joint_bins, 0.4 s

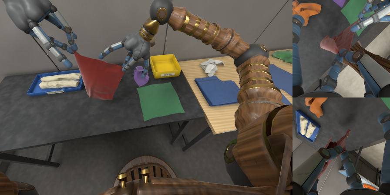R joints 42 85 -70 120 99 -75 -96, 580 16 274, 5 57 -82, -99 10 1, 0, tips 0 -9 181, 115 0 177, 2 8 183, -116 0 177. L joints 66 109 -69 109 -49 83 -31, 579 210 399, 0 -42 -91, 15 -90 41, 0, tips 0 8 180, 115 0 177, -2 -7 183, -116 0 177. Torso joints 264. Base. Head -10 54. Camera 108 -12 649, 58 -10 -81, -17 -99 0

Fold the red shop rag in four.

116 146 126 114 134 112 132 0 128 128 128 128 128 128 128 128 128 128 128 128 130 129 123 130 119 126 180 0 128 128 128 128 128 128 128 128 128 128 128 128 128 128 128 128 128 128
